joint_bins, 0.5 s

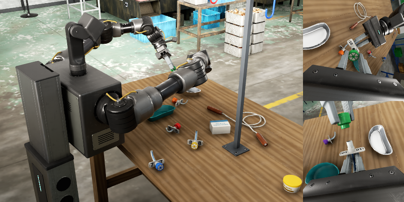R joints 99 -1 -111 48 -33 44 75, 682 92 924, -1 71 -71, 100 0 0, 13. L joints 107 26 -109 57 -53 54 97, 682 167 993, 1 -71 -71, -71 -50 50, 29. Torso joints 615. Base. Camera -562 -1258 1749, 55 71 -45, 78 -62 -2

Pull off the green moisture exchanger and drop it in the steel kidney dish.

127 125 126 121 129 133 127 0 127 125 125 122 129 132 126 3 128 136 128 129
